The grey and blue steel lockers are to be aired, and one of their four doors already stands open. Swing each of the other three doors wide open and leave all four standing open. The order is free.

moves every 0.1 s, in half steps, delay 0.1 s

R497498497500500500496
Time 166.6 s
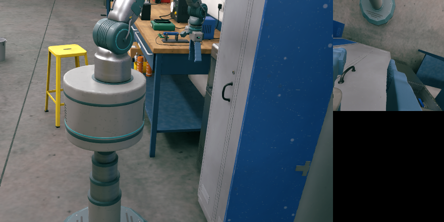C525 R542640706500600500478500597090e494512653

R504498489503500497500
R514498473506500495490
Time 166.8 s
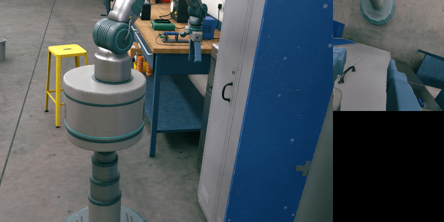C525 R542640706500600500478500597088e494512653

R528500452510498490500
R542504430515498483496
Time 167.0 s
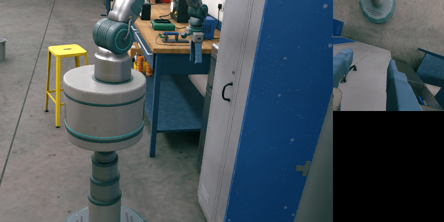C525 R544640703503600503477498597080e494511651

R550506416516498479500
R554506408517498473495
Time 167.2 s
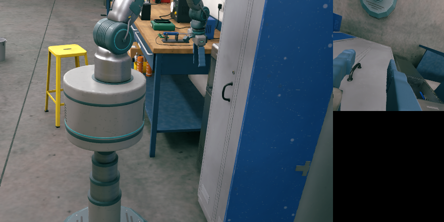C525 R549641695509599509476494597076e495509647

R557506408515500470500
R557506408513502469495
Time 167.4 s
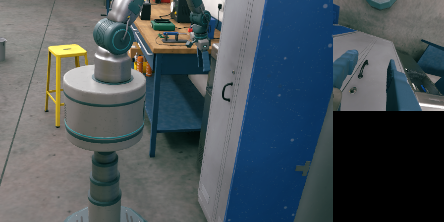C525 R555642685519597515475490596071e495506640

R552504414510502471500
R542500428507502477500
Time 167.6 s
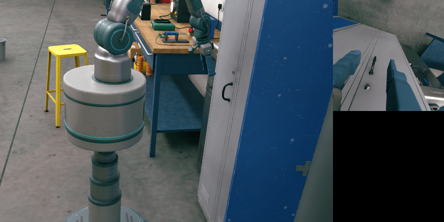C525 R561643676529594519474488596066e497504635

R533498440505504478500
R537498434505504478495
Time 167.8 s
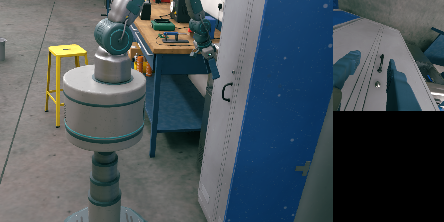C525 R565643670536591521474488596066e498504632

R547496415503506472500
R555496402502510470495
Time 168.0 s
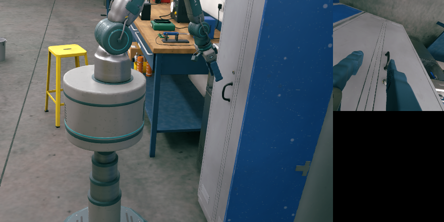C525 R569643663544587522474488596061e499504629

R554496395500514469500
R554496395499514467495
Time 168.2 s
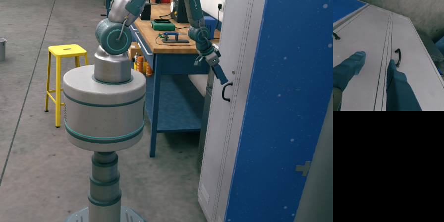C525 R575643652554581521477490597056e502504625

R553496393498516468500
R551498392496520473496
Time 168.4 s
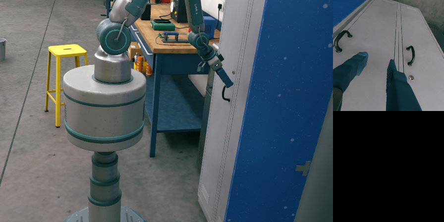C525 R581643641564575519480492598051e505506621

R550500390496522475500
R549504389495522478494
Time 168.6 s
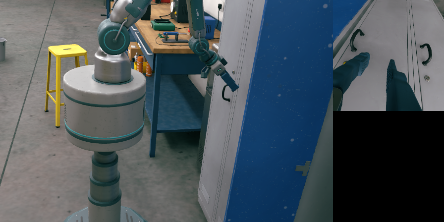C525 R585643633570570515485494599047e510508617

R546508388495522481500
R545510387495524481496
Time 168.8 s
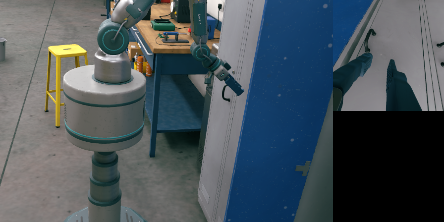C525 R591644619577563507493496600041e514511613

R542514386495524484500
R539516386496524488500
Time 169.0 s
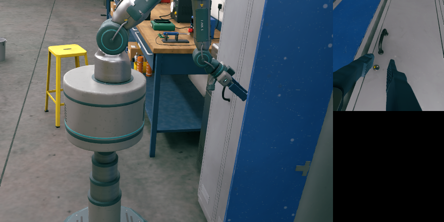C525 R596645607581558500501498600037e519514608

R535518387495524491500
R532520387495524494500
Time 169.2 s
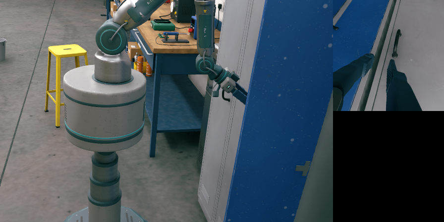C525 R600647595583555493509499600037e523518602

R531522385496524495500
R527522383497522497500
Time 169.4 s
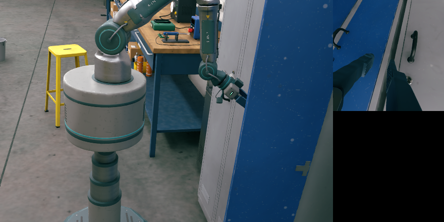C525 R604649583583554486517500599037e526522597

R522522384497522500500
R519522384497522500500
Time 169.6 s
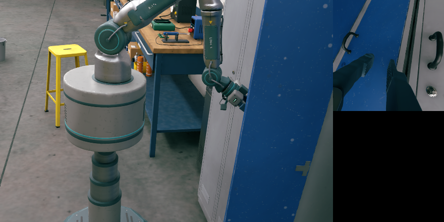C525 R607652571582553480524500597037e529525591

R518524385500522500500
R515524385500520500500
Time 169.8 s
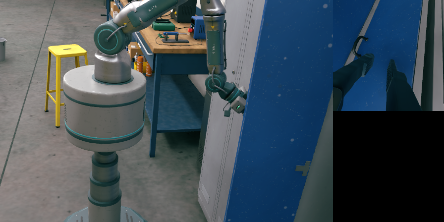C525 R609654559581552473531500595037e530528585

R513524389500520503500
R512526397500518503500
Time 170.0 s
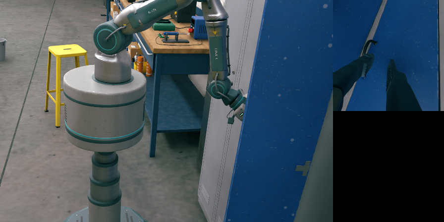C525 R611657547579553468537500593037e531532579

R516524421501512502500
R514518445501508502500
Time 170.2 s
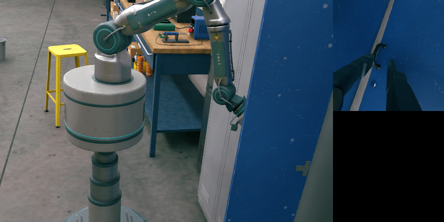C525 R612660536576554464543500590037e532536574

R507508474
hold
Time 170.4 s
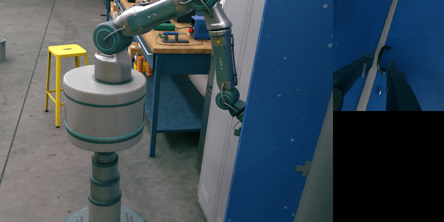C525 R614662531575554463544499590037e532539570

hold
hold
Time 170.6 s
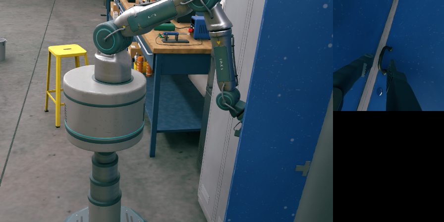C525 R614662531575554463545499589037e532539570

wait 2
R497496503
R497494503
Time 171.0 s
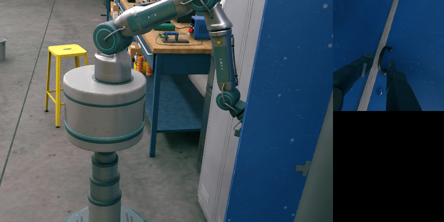C525 R614662531575554463545500589037e532539570

hold
hold
